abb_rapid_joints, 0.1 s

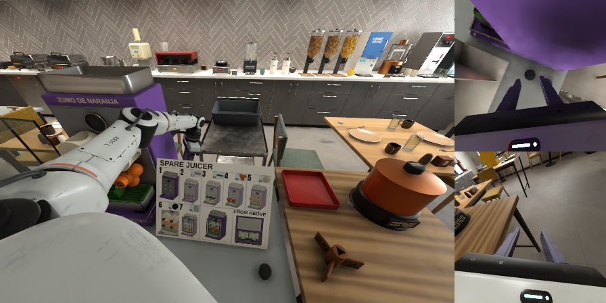R joints -24 26 -14 127 144 69 99, 403 -374 70, 69 -49 -53, -72 -55 -43, 56. L joints 85 49 -119 37 103 -83 141, 456 595 86, -29 13 -95, 43 90 0, 51. Torso joints 397. Base. Head 40 36. Camera 137 56 622, 62 52 -59, 64 -77 0
T_ROB_R: MoveAbsJ [-24.3,26.0,-13.8,126.8,144.1,69.2,99.4], vmax, fine, tool0;
T_ROB_R: g_MoveTo 56.4;
T_ROB_L: MoveAbsJ [85.2,49.3,-119.0,37.0,103.2,-82.6,141.4], vmax, fine, tool0;
T_ROB_L: g_MoveTo 51.5;
Set_torso [397.0];
Set_base [0.0,0.0,0.0];
Set_head [40.0,36.0];

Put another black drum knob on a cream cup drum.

T_ROB_L: MoveAbsJ [80.3,49.3,-117.5,35.8,103.5,-78.8,140.9], vmax, fine, tool0;
Set_base [-0.1,0.1,0.0];
